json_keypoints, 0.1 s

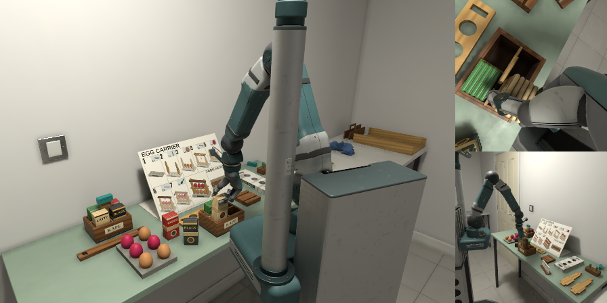R 411 118 138, -10 59 -80, 14 -79 -60, 0, tips 69 40 112, 20 44 118, 5 40 64. Base. Camera -508 452 692, 88 -34 -34, -36 -93 0
{"arm": {"points": [423.1, 46.6, 234.0, 409.2, 125.7, 144.2, 412.1, 109.9, 132.1], "thumb": [69.2, 40.0, 112.1], "index": [20.2, 44.0, 118.3], "middle": [5.0, 39.8, 63.8]}, "base": [0.0, 0.0, 0.000]}

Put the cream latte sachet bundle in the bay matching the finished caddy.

{"arm": {"points": [420.8, 45.2, 209.6, 406.9, 124.2, 119.8, 409.8, 108.5, 107.7], "thumb": [63.5, 43.4, 113.9], "index": [20.1, 41.8, 117.1], "middle": [5.0, 39.6, 63.3]}, "base": [0.1, 0.0, 0.001]}
